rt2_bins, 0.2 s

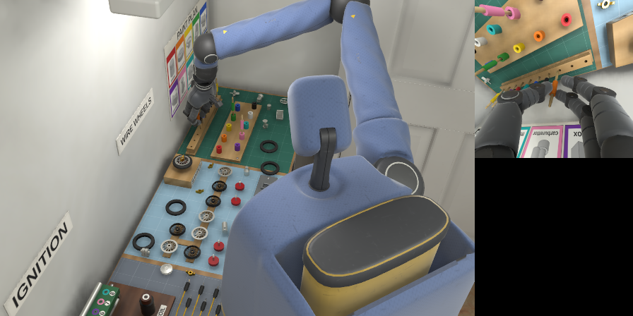R 848 -88 111, 34 -4 -94, -29 94 -15, 8, tips 0 -14 176, 15 22 178, -15 12 179. Base. Camera -552 519 1249, 66 -36 -66, -47 -88 1

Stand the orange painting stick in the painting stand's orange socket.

0 113 109 137 128 128 128 255 128 128 128 128 128 128 128 128 128 128 128 128
